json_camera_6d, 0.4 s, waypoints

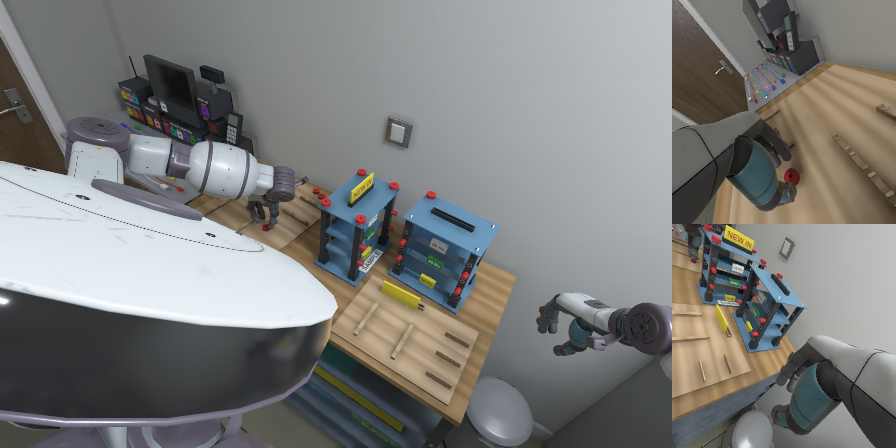R 486 252 791, -5 73 68, -3 -68 73, 31, tips 22 32 153, 33 84 154, 9 83 154. L -245 -13 1239, -5 74 67, 78 45 -43, 34, tips 21 -31 153, 34 -85 155, 9 -85 155. Base. Camera 890, 5 -74 -67
{"right": {"position": [0.486, 0.252, 0.791], "rotation": [-0.998, -0.017, -0.053, -0.028, -0.680, 0.733], "gripper": 0.031, "thumb": [0.022, 0.032, 0.153], "index": [0.033, 0.084, 0.154], "middle": [0.009, 0.083, 0.154]}, "left": {"position": [-0.245, -0.013, 1.239], "rotation": [0.619, -0.507, 0.600, 0.784, 0.446, -0.432], "gripper": 0.034, "thumb": [0.021, -0.031, 0.153], "index": [0.034, -0.085, 0.155], "middle": [0.009, -0.085, 0.155]}, "base": [0.000, 0.000, 0.000]}

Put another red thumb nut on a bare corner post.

{"right": {"position": [0.486, 0.252, 0.792], "rotation": [-0.999, -0.025, -0.043, -0.015, -0.679, 0.734], "gripper": 0.031, "thumb": [0.022, 0.032, 0.153], "index": [0.033, 0.083, 0.154], "middle": [0.009, 0.083, 0.154]}, "left": {"position": [-0.246, 0.006, 1.258], "rotation": [0.622, -0.505, 0.598, 0.781, 0.450, -0.433], "gripper": 0.034, "thumb": [0.021, -0.031, 0.153], "index": [0.034, -0.086, 0.154], "middle": [0.009, -0.086, 0.154]}, "base": [0.000, 0.000, 0.000]}
